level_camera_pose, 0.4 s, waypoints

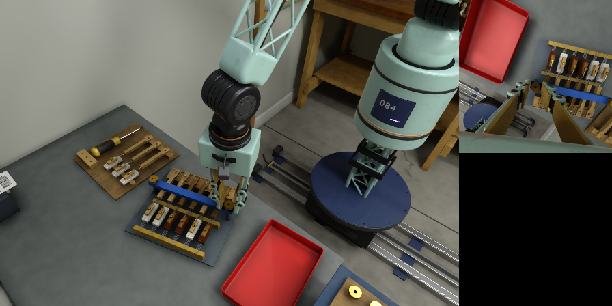R 5 690 492, 0 100 0, -95 0 31, 34. Base. Camera 785, 1 72 70, 100 -1 0
R501673373500600500405500531034 B500500500

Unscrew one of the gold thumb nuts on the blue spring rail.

R501673373500600500443500582035
